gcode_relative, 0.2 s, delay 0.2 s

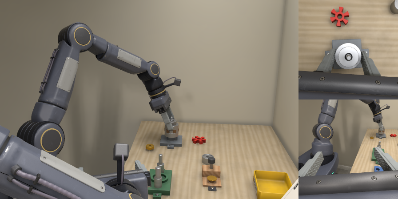R 353 -61 203, -38 92 -12, 92 39 2, 110. L 415 571 77, 41 -3 -91, -7 -100 0, 53. Base. Camera 550 -707 560, -16 94 -29, 99 17 0

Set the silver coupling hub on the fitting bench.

T2 G91 G1 X0.0 Y-0.4 Z25.0 A0.0 B0.0 C0.0 S43.2
